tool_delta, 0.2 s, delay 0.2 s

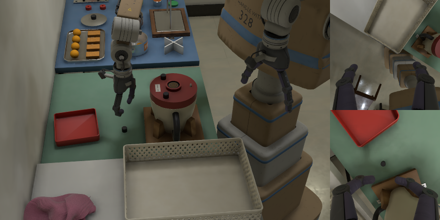R -136 1002 1181, 0 100 0, 39 1 92, 41, tips 0 -29 130, 0 28 131. L 256 722 912, 0 100 0, -63 0 78, 126, tips 0 75 146, 0 -74 147. Base. Camera 1103, 0 65 76, 100 0 0

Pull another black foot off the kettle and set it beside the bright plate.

R481522407500500503499t500500500i500500500 L500500500500500500500 B500500500
